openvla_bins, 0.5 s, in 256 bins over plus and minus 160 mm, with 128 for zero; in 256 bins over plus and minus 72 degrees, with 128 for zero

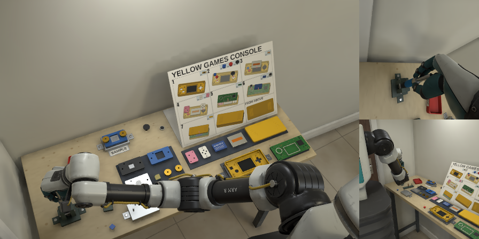R -355 234 1125, -3 59 81, -98 -18 9, 9, tips 16 35 123, 24 59 125, 6 58 125, -9 40 62, -21 40 55. Base. Camera 1993, 4 -59 -80

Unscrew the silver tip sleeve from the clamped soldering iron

128 128 128 131 72 53 0 127 128 128 128 128 128 128 128 128 127 128 125 127 128 126 128 128 128
